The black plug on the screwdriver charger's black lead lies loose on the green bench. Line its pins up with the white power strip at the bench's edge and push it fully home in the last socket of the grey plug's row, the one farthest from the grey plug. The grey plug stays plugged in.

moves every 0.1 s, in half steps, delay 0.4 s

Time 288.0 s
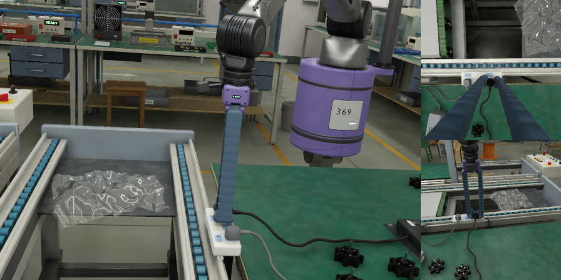C519 R518637511500600500502500600028e566484595

hold
R500520502
R500498502
R500476502
R500456502
R500452502
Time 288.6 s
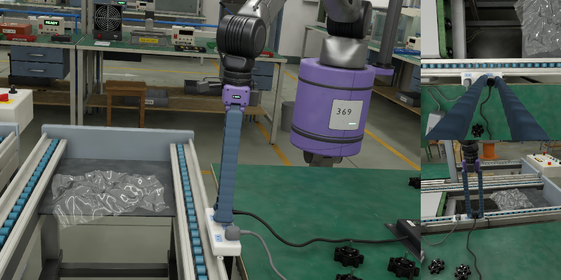C519 R518637511500600500502500600028e566484595

R498460500
R498478500
hold
R500508502
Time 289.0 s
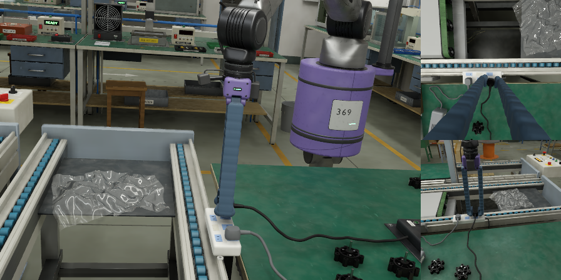C519 R518632511500600500502500600028e567480596

R500520502
R500526502
R500524500
R500518502
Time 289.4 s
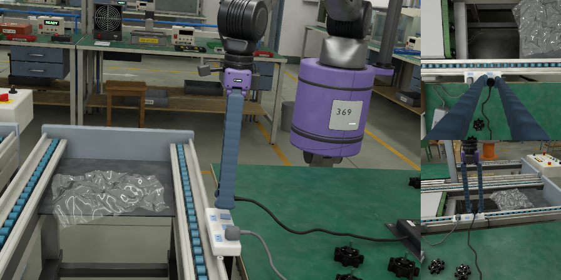C519 R518628511500600500502500600028e567478597

R499514502
R499512502
R498510500
R500508500
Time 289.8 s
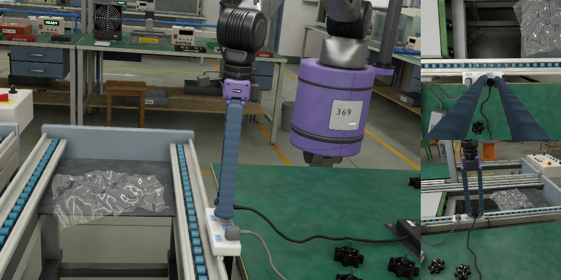C519 R518634511500600500502500600028e567481596

R500508502
hold
hold
hold
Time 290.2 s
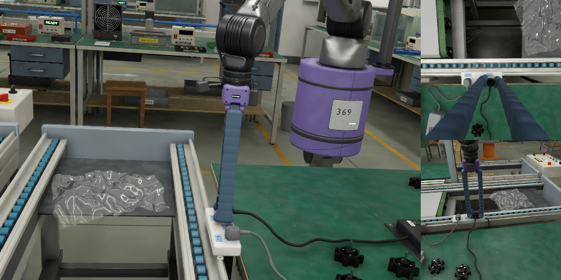C519 R518637511500600500502500600028e566483595

R500498500
hold
hold
hold
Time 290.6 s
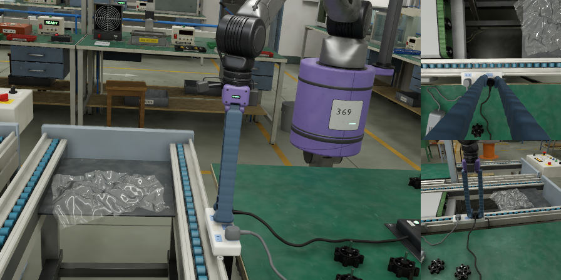C519 R518637511500600500502500600028e566483595

R500496502
hold
hold
hold
R500496502500500500517
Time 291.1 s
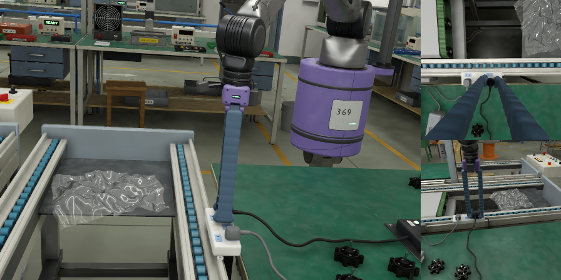C519 R518637511500600500502500600028e566483595

hold
hold
hold
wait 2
R500488502500500498509
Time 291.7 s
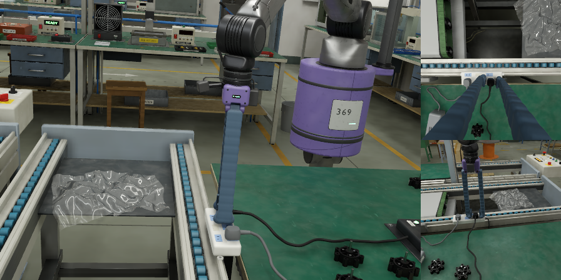C519 R518637511500600500502500600045e566483595

R500474502500500498526
R501446506
R505420511500500500516
R507406519
R511412526
R510434522
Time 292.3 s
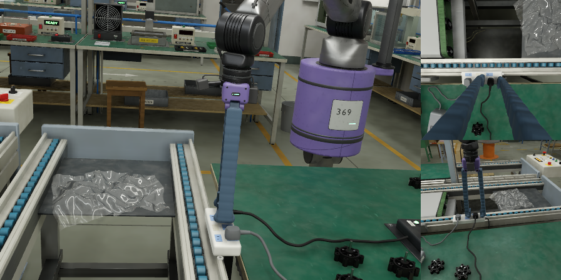C519 R518635511501600500502500600063e566482596

R508458516
R504482509
R501494504
hold
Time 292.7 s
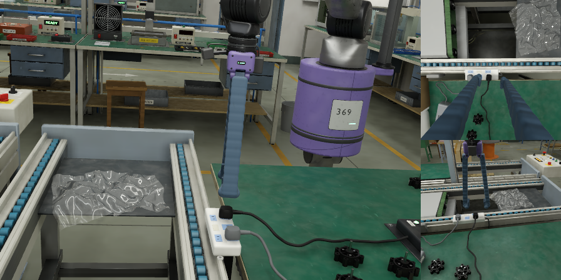C519 R520617514500600499502501600079e569467601

hold
hold
hold
hold
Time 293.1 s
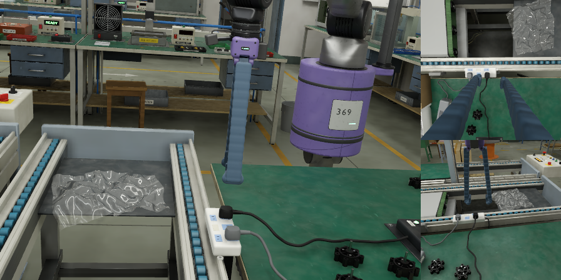C519 R521612516501600500502500600079e570462603

hold
hold
hold
hold
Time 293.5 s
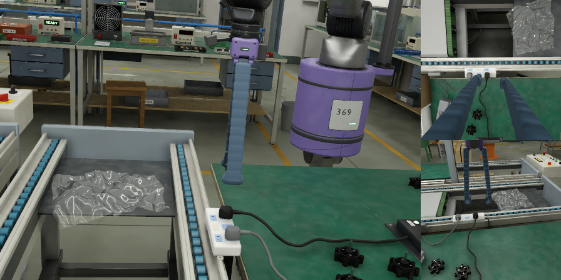C519 R521612516501600500502500600079e570463603

hold
hold
hold
hold
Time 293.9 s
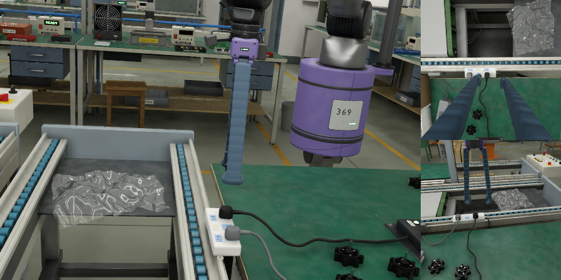C519 R521612516501600500502500600079e570463603

hold
hold
hold
hold
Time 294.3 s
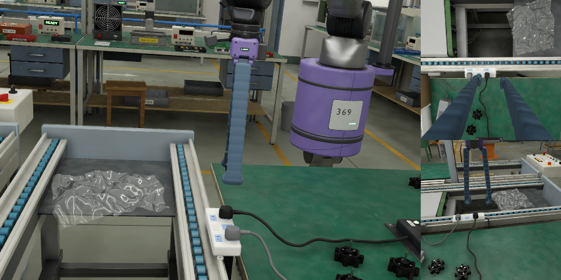C519 R521612516501600500502500600079e570463603

done
